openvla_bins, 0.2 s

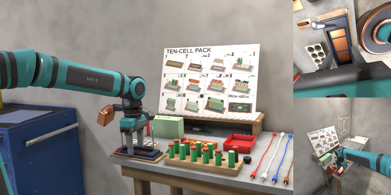R -40 185 1098, 6 98 18, -51 19 -84, 56. Base. Camera 412, -7 -98 -19

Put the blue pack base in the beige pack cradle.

128 128 128 128 128 128 165 128 128 128
